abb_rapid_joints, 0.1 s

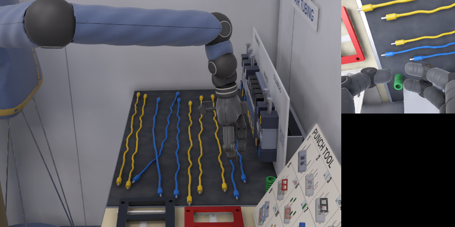R joints 110 49 -118 85 -73 7 48, 883 -484 123, 15 -5 -99, 23 97 -2, 20, tips 0 -22 158, 15 20 160, -15 21 160. Torso joints 648. Base. Camera 774 -1792 821, -5 91 -40, 100 4 -3
MoveAbsJ [110.5,49.3,-118.1,85.3,-73.5,6.5,48.3], vmax, fine, tool0;
g_MoveTo 19.9;
Set_thumb [0.0,-21.9,158.5];
Set_index [15.2,20.5,160.2];
Set_middle [-15.2,20.7,160.3];
Set_torso [647.6];
Set_base [0.0,0.0,0.0];

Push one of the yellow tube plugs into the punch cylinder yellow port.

MoveAbsJ [110.0,48.4,-118.0,84.9,-74.7,6.6,57.2], vmax, fine, tool0;
g_MoveTo 19.7;
Set_thumb [0.0,-22.0,158.3];
Set_index [15.2,20.6,160.6];
Set_middle [-15.2,21.1,159.8];
